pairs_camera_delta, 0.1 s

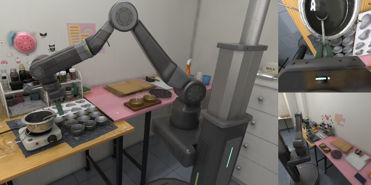R -360 88 819, 11 89 45, -51 -34 79, 11. Base. Camera 1292, 5 -93 -36

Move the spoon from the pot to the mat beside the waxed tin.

rotation rx=+0.0 ry=+0.0 rz=+0.1 grip=-4
